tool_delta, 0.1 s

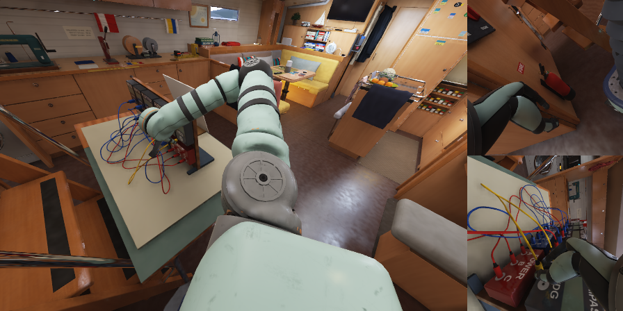R -214 391 502, 33 84 43, -79 -1 62, 1, tips 11 30 105, 13 50 107, 5 37 55. L -193 878 -379, 0 100 0, 89 0 -46, 13, tips 13 -21 105, 13 -57 105, 5 -37 62. Base. Head -72 40. Camera 1415, 6 66 75, 100 -8 0

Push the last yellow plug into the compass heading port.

R497500502501501502499t501512496i502488496m500500500 L500500500t500500500i500500500m500500500 B500500500
